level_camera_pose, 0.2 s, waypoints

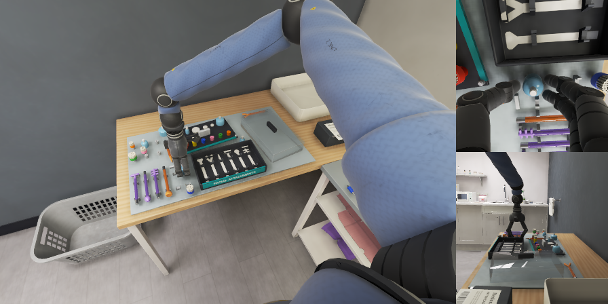R -191 718 591, 0 100 0, 21 0 -98, 40, tips 0 -32 177, 15 31 178, -15 30 178. Camera 757, 0 73 68, 100 0 0
R452680398500600500521500402040t500500500i500500500m500500500

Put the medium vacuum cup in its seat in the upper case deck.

R452680398500600500521500402034t500505500i500495500m500496500
